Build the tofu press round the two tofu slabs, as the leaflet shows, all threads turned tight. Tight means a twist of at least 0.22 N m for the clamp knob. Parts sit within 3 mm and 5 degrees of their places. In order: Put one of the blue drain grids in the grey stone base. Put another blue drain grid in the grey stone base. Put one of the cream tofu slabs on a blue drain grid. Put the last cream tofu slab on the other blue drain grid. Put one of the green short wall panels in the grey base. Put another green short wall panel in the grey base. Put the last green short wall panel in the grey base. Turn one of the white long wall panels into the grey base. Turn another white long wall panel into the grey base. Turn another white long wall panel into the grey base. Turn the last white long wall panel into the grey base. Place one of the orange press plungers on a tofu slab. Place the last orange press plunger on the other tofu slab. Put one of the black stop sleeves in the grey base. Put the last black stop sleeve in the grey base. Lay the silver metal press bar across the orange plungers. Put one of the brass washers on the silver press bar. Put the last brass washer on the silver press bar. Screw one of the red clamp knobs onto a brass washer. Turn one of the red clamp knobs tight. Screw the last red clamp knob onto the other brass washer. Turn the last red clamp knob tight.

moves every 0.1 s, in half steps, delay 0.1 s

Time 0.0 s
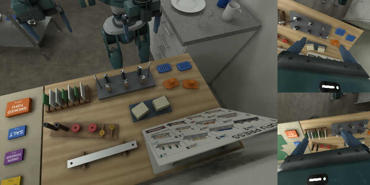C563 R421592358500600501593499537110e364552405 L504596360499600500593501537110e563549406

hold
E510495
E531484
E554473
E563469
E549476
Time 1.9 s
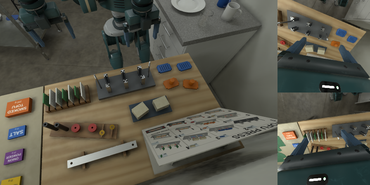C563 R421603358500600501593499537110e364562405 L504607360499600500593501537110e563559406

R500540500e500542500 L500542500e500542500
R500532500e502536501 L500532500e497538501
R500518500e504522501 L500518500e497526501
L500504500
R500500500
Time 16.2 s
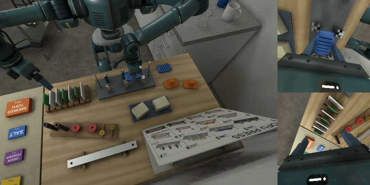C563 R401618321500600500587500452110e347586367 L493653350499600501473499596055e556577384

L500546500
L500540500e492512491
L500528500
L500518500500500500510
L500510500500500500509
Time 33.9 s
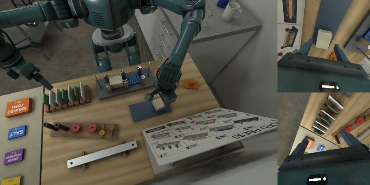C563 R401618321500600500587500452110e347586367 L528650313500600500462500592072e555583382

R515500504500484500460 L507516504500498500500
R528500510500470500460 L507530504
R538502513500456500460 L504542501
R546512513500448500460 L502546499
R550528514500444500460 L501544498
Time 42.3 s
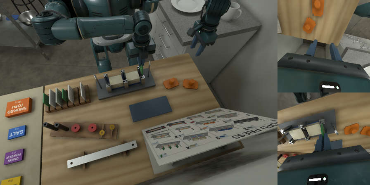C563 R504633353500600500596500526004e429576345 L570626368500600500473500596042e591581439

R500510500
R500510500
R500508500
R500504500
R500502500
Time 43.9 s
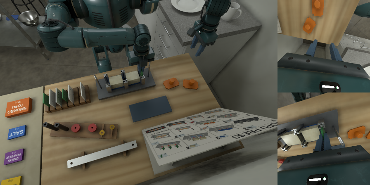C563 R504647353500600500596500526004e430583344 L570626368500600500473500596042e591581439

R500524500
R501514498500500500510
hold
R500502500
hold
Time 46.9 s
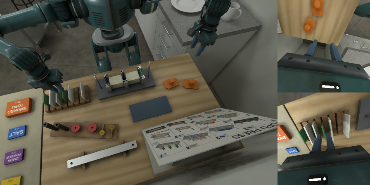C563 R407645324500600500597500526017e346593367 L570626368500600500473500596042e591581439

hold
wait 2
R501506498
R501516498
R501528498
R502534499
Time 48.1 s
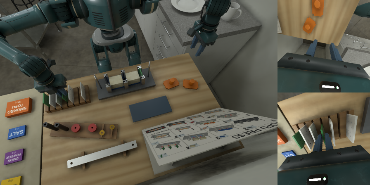C563 R407653324500600500597500526005e346596367 L570626368500600500473500596042e591581439

hold
hold
R500496500
R500484500e499488502
R500466500
R499436502
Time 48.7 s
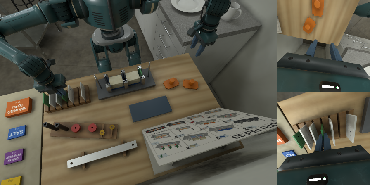C563 R407650324500600500597500526004e346594367 L570626368500600500473500596042e591581439

R503408503
R515394506
R530392511
R553400517e537452471
R576418524e549446466
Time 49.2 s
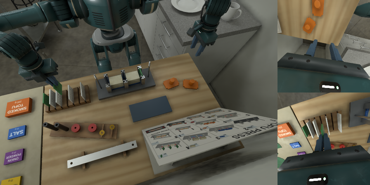C563 R412624326500600500597500526004e351584363 L570626368500600500473500596042e591581439

R595444531
R605468534
R609484533
R613496534e579466464
R613504534e583468470
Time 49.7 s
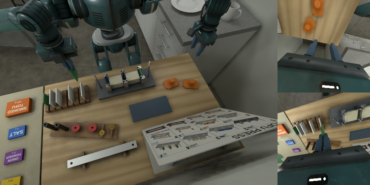C563 R440613334499600500597501526004e372573352 L570626368500600500473500596042e591581439

R610508536499498498500e589476471
R607528534e589490473
R603550531501500498500e588502475 L500500500
R596568529e585514478
R583574524
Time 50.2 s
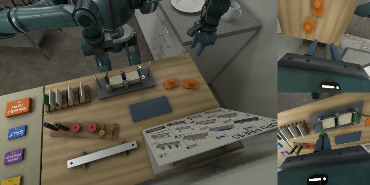C563 R469620344499600500596501526004e397571344 L570626368500600500473500596042e591581439

R562564518
R540544511
R519522505
hold
hold
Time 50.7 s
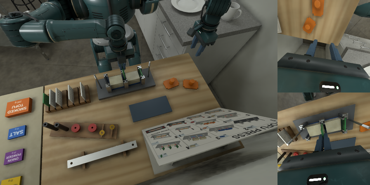C563 R482633348500600500596500526004e407575342 L570626368500600500473500596042e591581439

hold
hold
R501500498
R499502498
R499504498
R500506500
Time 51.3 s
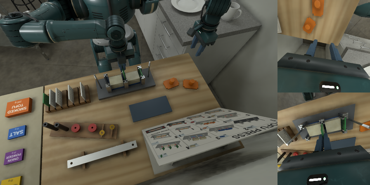C563 R481633347500600500596500526004e407575342 L570626368500600500473500596042e591581439

R500508500
R500508500
R500508500
R500508500502500499500
R500508500
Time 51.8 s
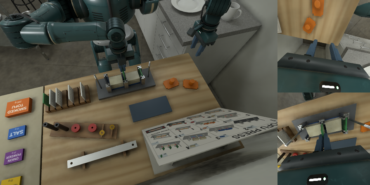C563 R481635347500600500596500526004e407576342 L570626368500600500473500596042e591581439

hold
R500502500
hold
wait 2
R500504500
R500512500
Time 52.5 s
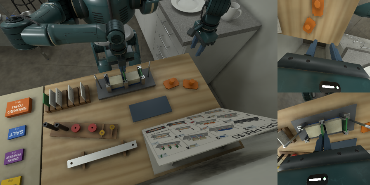C563 R481636347500600501596499526004e406577342 L570626368500600500473500596042e591581439

R500522500
R500530500
R500536500
R500540500
R500540500
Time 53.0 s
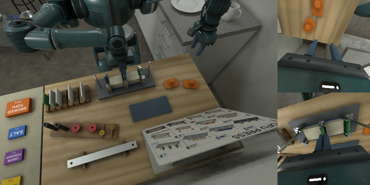C563 R481644347500600501596499526004e407581340 L570626368500600500473500596042e591581439

R500534500e507510498
R501524498
R500514500498500499510
R500508500
hold
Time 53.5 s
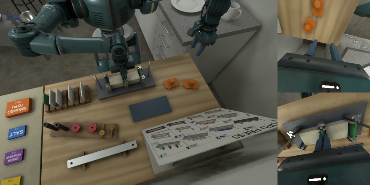C563 R481651347500600501596500527013e408583340 L570626368500600500473500596042e591581439

hold
R500496500
R500484500
R498466499500500500503
R483436495
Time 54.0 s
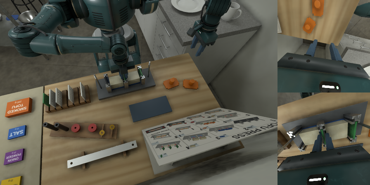C563 R481649347500600500596499526014e407581340 L570626368500600500473500596042e591581439

R465414490
R437418482
R412434475e413474519
R397460469
R389482466
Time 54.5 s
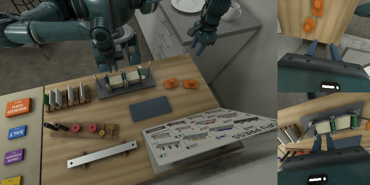C563 R465629342501600500596499526017e387575345 L570626368500600500473500596042e591581439

R387496466
R388500464e406520538
R388502464499500502500e410518545
R387500466
R387500466
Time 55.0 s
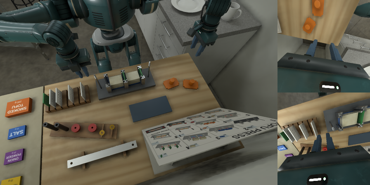C563 R434628333501600500596499527017e360581356 L570626368500600500473500596042e591581439

R387502466
R387502466
R387502466
R389512466
R395530468
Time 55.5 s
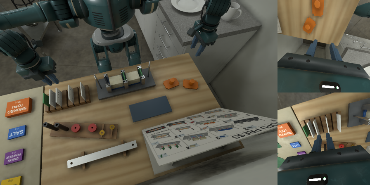C563 R403628324501600500596499527017e344590370 L570626368500600500473500596042e591581439

R414556473
R439574481
R468562489499502502500
R489542495
R501520498499500502500e499498502
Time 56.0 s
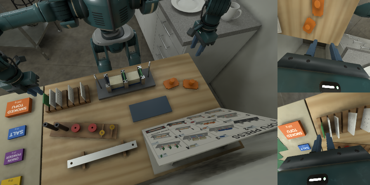C563 R385643318501600500597499526017e339596377 L570626368500600500473500596042e591581439

Re499492502
hold
R500500500
hold
hold
R501508498
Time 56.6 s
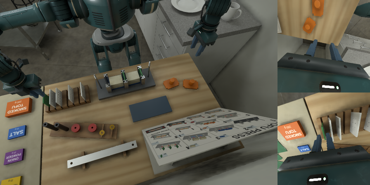C563 R386645318500600500596500526017e339595377 L570626368500600500473500596042e591581439

R501516496
R501526496
R501534498
R500530500
R499520502500500500483
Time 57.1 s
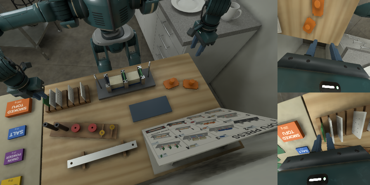C563 R386651318500600500596500526017e339596376 L570626368500600500473500596042e591581439

hold
hold
hold
hold
hold
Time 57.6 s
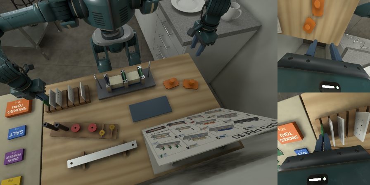C563 R386653318500600500596500526004e339597377 L570626368500600500473500596042e591581439

R500498500
R500484500
R500466500
R500436500
R504408501
R515394506
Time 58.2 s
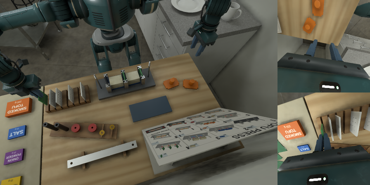C563 R386639318500600500596500526004e339594376 L570626368500600500473500596042e591581439

R530390513
R555402518e527456470
R578420524
R595444531
R605468534
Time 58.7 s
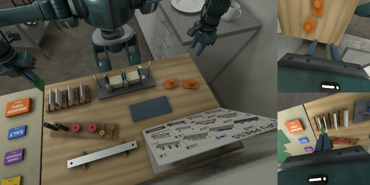C563 R403615323499600500597501526004e347584367 L570626368500600500473500596042e591581439

R610486536
R612496536e555466460
R612500536e561466459
R612500536e570468460
R612502536e577470462
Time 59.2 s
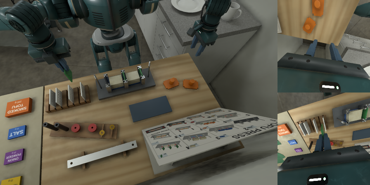C563 R434612334499600500597501526004e365574355 L570626368500600500473500596042e591581439

R611506534499500498500e581474465
R601522531e575482469
R584542526e563496474
R554568515e540518478
R526584505e518530482
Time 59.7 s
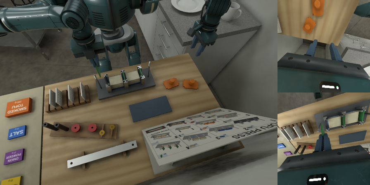C563 R458622341499600500597501526004e384571347 L570627368500600500473500596042e591581439

R508570500
R502544499
R500522500
hold
hold
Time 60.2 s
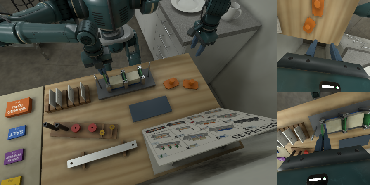C563 R459633342500600500597500526004e384576345 L570626368500600500473500596042e591581439

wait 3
R502502499502500499500
R502504499
R502508499
R500510500
R500510500
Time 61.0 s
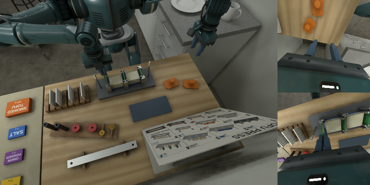C563 R460634341500600501597499526004e384577345 L570626368500600500473500596042e591581439

R500508500
R500506500
R500504500
hold
hold
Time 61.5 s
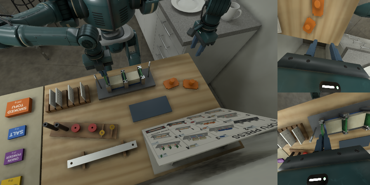C563 R460636341500600501597499526004e384578344 L570626368500600500473500596042e591581439

hold
R500504500
R500512500
R500522500
R500530500
R500538500
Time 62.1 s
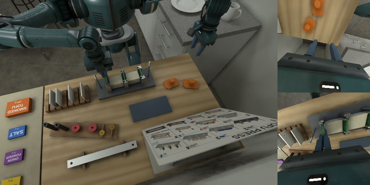C563 R460639341500600501597499526004e385580344 L570626368500600500473500596042e591581439

R500540500
R500538500
R500534500
R500526500e507504498
R500514500500500500510
